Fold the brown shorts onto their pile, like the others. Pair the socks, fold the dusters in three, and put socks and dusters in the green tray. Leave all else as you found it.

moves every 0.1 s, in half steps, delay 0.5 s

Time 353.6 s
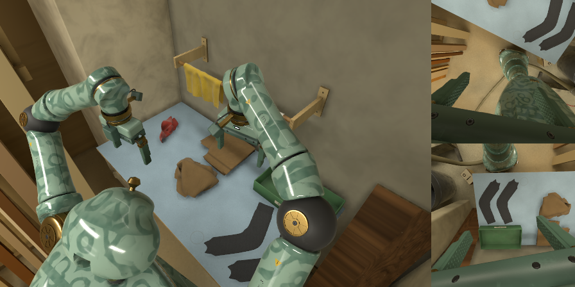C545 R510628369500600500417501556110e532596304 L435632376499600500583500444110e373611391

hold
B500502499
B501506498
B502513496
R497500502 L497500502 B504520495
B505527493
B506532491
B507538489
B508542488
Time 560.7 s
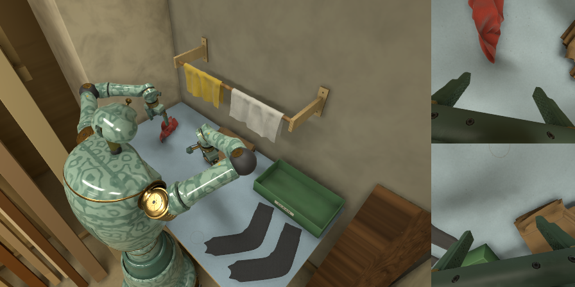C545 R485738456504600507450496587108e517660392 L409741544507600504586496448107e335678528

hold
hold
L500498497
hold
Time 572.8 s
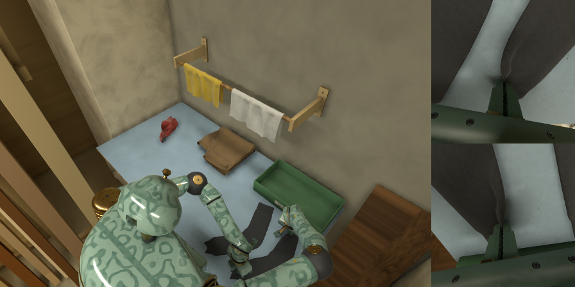C545 R578786393514598516426500568003e567693323 L515787351500600500549500413003e474702403

R491430507 L492430509
R490432510 L490432510
R489434512 L489436509
R489446509 L492446509e488472514
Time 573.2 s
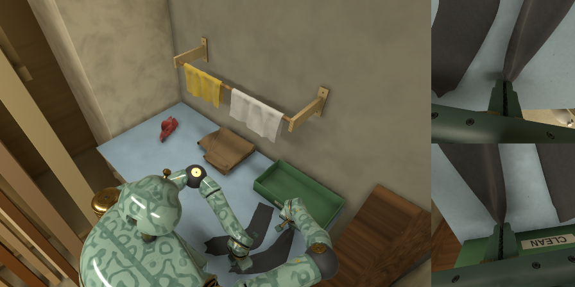C545 R577773394515598516426500568003e567684321 L514773352500600500549500413003e473692407

R492460506 L492460506
R495480504 L495480504
hold
hold
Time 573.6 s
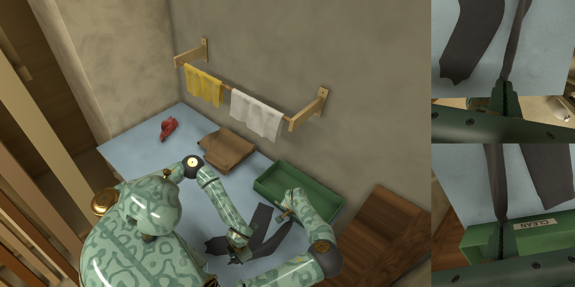C545 R575758396515598516426500568003e566676320 L513759354500600500549500413003e471682410

hold
hold
hold
hold
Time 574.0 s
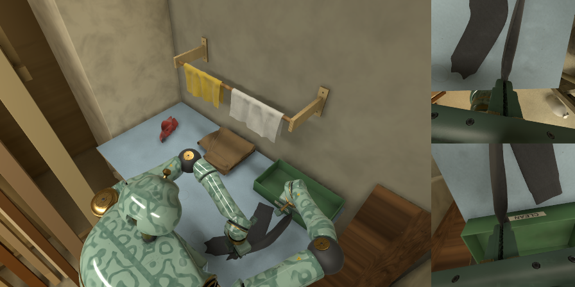C545 R574752397515598515426500568003e566673320 L511752355500600500549500413003e469680412

hold
hold
R494504505 L497504500499500498500
R487510510497500500500 L494512502
